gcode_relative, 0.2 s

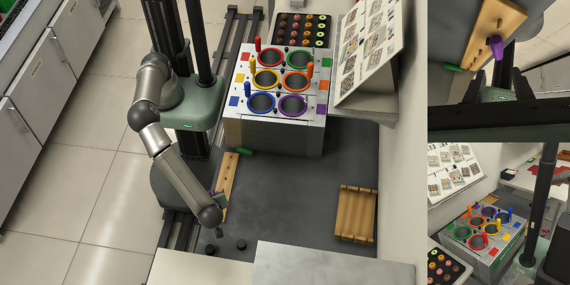R 443 277 89, -67 -22 -71, 47 -86 -18, 40. Base. Camera 1207 606 1501, -56 -21 -80, -21 97 -11

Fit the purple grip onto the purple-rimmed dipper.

G91 G1 X0.6 Y1.2 Z-7.8
